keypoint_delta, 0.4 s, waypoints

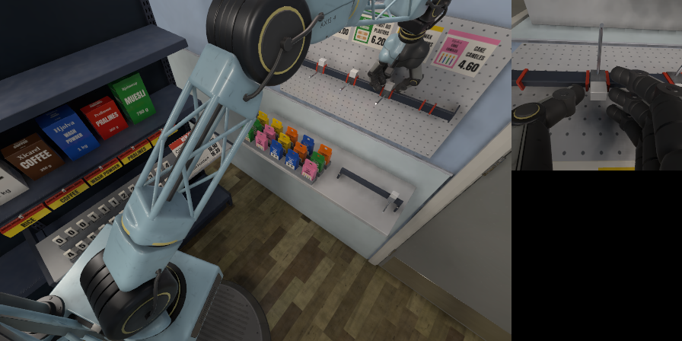R 428 445 707, 20 94 28, -74 -4 67, 32, tips 0 -29 176, 30 26 178, 0 27 178, -30 26 178. Base. Camera 835, -3 78 62, 100 4 0

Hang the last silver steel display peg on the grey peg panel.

R495477487498500504505501497t500501500i500499500m500499500r500499500 B500500500
